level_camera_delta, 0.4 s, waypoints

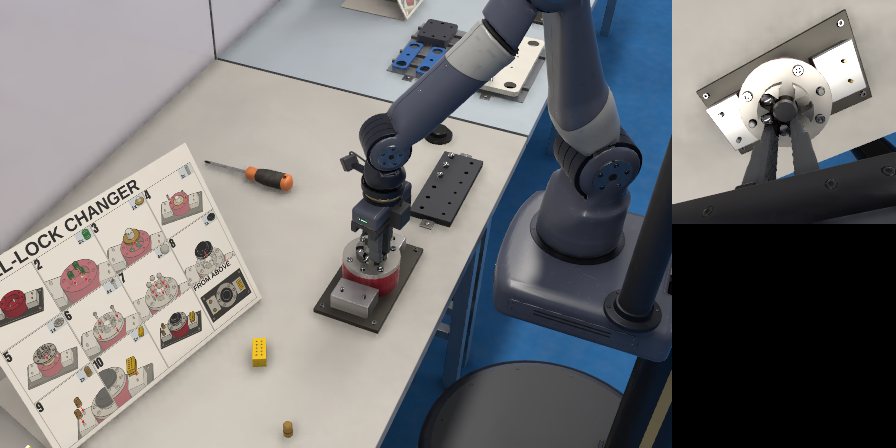R 77 977 1040, 0 100 0, 57 0 82, 17. Base. Camera 1069, 0 66 75, 100 0 0

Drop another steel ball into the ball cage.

R501495501500500500511 B500500500
